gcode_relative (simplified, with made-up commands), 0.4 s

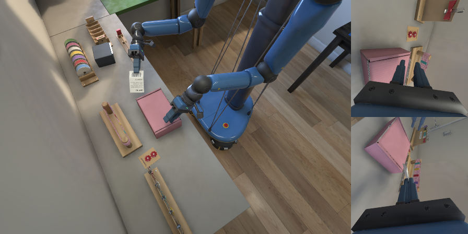R 593 -188 938, 50 78 -38, 27 28 92, 0. L 587 133 920, 74 -1 -67, 67 -2 74, 25. Base. Camera 733 470 1672, -21 -39 -89, -86 52 -2

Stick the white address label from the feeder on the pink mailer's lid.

T1 G91 G1 X-1.1 Y92.9 Z-8.8 A3.1 B-3.9 C17.8 S0.0
